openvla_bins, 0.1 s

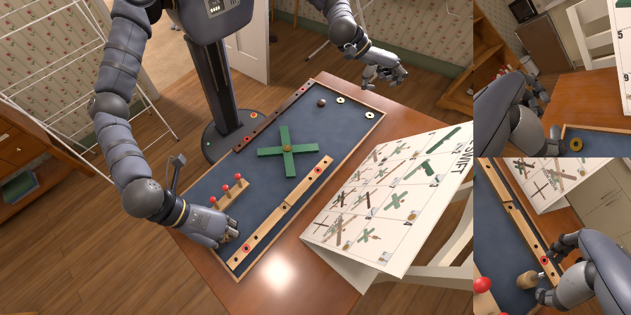R -43 180 538, 14 51 85, 95 17 -26, 48, tips 15 15 125, 24 78 126, 6 78 125, -10 40 66, -21 40 59. L 458 -216 666, 35 70 62, -88 2 48, 22, tips 16 -21 107, 17 -72 108, 6 -43 74, -10 -40 66, -21 -39 59. Base. Camera 659, -14 -51 -85

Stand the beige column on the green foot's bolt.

128 130 131 128 128 128 128 128 128 128 128 128 128 128 128 128 128 128 128 128 128 128 128 128 128 128 128 128 58 128 128 128 128 128 128 128 128 128 128 128 128 128 128 128 128 128 128
